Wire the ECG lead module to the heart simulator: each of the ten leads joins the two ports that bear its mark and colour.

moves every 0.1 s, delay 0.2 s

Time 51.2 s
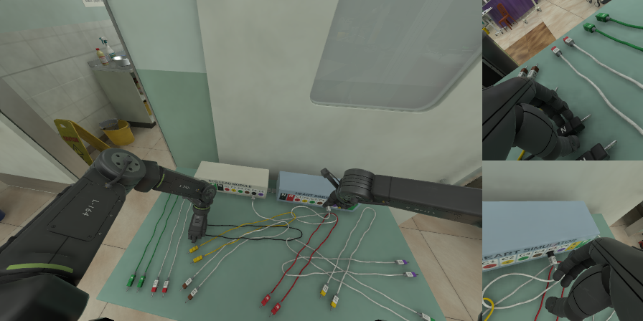C545 R581628326470595501584526547019t512523604i519555605m505555605r491534555l482533550e625552265 L455668315485599502513500599017t512476604i520446606m505446605r492466556l482467551e431567309

Lt500499500i499502500m500501500
Lt501492497i499504498m500503498r500500499l500500499
R499499499 Lt502484494i498506497m499505497r500500497l501500498
Lt502481493i498509496m499507496
Ll501500498
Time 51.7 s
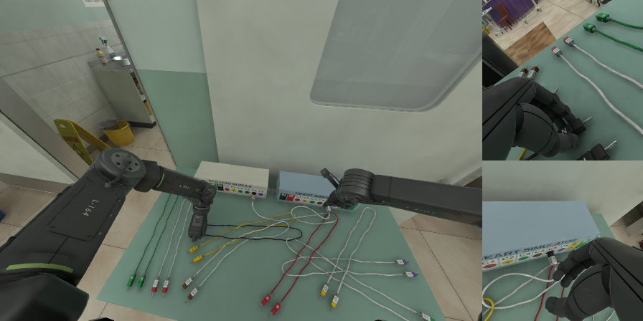C545 R581628326470595501584526547019t512523604i519555605m505555605r491534555l482533550e625552265 L455668315485599502513500599009t512473604i520451606m506450605r492466555l482467550e431567309

Lm500508496r500500498l501500498
Lm500508497r500500498
Lr500500498l500500498
L499497499
L499494499r500500498l500500498
L500487499
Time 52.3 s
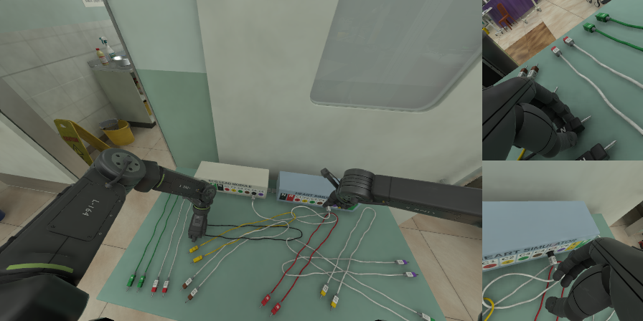C545 R581628325470595501584526547019t512523604i519555605m505555605r491534555l482533550e625552265 L455668315485599502513500599008t512471604i520451605m506451605r492466551l483467547e431567309

L502478499
L505469500500502500500r500499498l500499498
L507464501500505500500
L508467503501509500500
L509474505501514500500
